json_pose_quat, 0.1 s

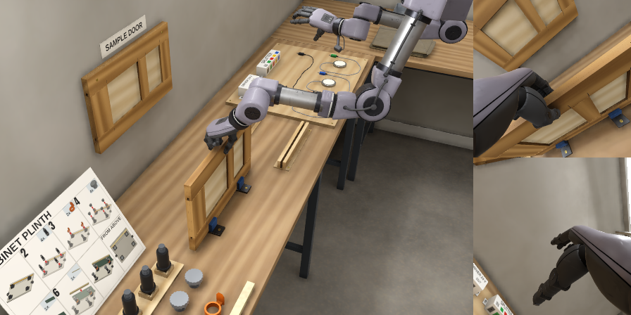R 392 -295 1224, 58 -59 -57, 76 12 64, 96, tips 15 -12 123, 26 105 124, 5 106 125, -16 106 122, -40 102 103. L 553 369 1094, 3 -1 -100, -98 20 -3, 14, tips 15 -33 123, 22 -62 124, 5 -62 124, -12 -43 56, -28 -40 51. Base. Camera 225 1600 2010, 18 -78 -60, -97 -23 1
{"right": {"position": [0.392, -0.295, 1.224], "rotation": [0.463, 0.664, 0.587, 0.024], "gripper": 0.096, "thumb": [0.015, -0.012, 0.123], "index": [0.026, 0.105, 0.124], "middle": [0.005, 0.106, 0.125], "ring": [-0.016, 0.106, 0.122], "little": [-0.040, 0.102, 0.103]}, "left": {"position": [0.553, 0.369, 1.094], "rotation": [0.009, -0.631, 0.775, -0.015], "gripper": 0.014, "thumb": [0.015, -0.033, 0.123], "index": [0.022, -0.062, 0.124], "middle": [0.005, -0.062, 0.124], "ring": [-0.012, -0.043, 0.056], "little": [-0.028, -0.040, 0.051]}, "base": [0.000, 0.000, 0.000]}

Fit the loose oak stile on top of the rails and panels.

{"right": {"position": [0.391, -0.295, 1.224]}, "left": {"position": [0.550, 0.370, 1.091], "rotation": [0.005, -0.631, 0.775, -0.013], "gripper": 0.000, "thumb": [0.020, -0.068, 0.105], "index": [0.021, -0.044, 0.118], "middle": [0.005, -0.044, 0.115], "ring": [-0.012, -0.042, 0.056], "little": [-0.028, -0.040, 0.050]}}
